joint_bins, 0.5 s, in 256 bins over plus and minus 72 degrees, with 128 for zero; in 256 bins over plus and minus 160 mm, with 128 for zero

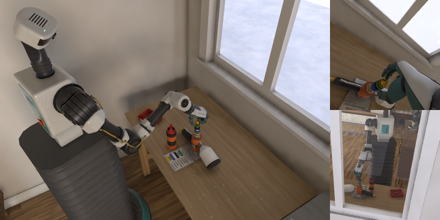R joints 22 2 90 -13 -78 22, 551 -286 238, 0 0 -100, 91 -41 0, 37, tips 15 21 124, 24 73 125, 7 72 125, -10 40 64, -22 39 59. Torso joints 454. Base. Camera -222 -911 1213, 49 56 -66, 72 -69 -5

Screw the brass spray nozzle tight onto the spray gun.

139 154 116 214 115 29 98 128 128 128 128 128 128 128 128 128 128 128 129 128 128 128 128 128 128 128
